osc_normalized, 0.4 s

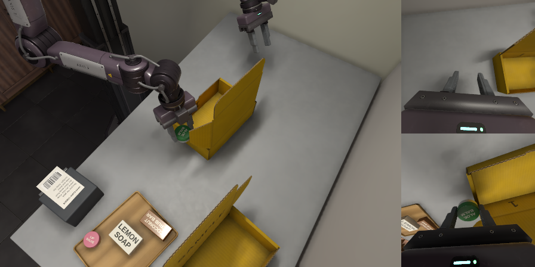R 453 -149 110, 25 -5 -97, 23 97 1, 50. L 448 259 165, 55 -9 -83, -15 -99 0, 44. Base. Camera 760 -434 834, -32 38 -87, 76 65 1

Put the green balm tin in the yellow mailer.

[0.155, 0.570, -0.002, -0.008, -0.007, 0.278, 0.14, 0.002, 0.002, -0.001, 0.000, 0.000, 0.000, 0.19, 0.000, 0.000, 0.000]
